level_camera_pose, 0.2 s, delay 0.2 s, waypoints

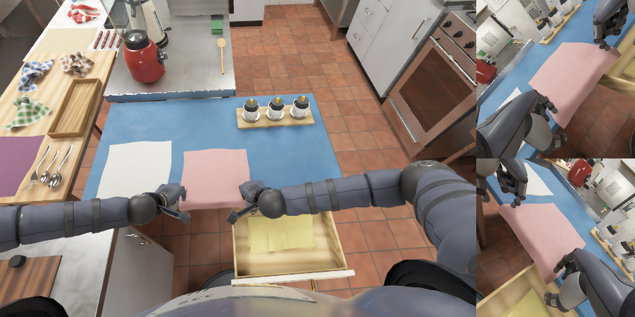R 34 729 274, 4 100 -7, -42 8 91, 25, tips 14 18 124, 16 73 125, 6 44 75, -10 40 66, -21 39 59. L -196 728 267, -2 100 -7, -26 -7 -96, 27, tips 15 -18 125, 15 -76 126, 6 -43 74, -10 -41 66, -21 -39 60. Base. Head -5 58. Camera 1610, 0 85 53, 100 0 0
R509682319504600493458508591025t500500500i500500500m500500500r500500500l500500500 L451682317498600493474493404027t500500500i500500500m500500500r500500500l500500500 B500500500 E500500

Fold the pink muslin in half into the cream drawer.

R509682318495599511457488589026i499502501l501500499 L451682315503599512472512405026i500501500 B499500500 E502498
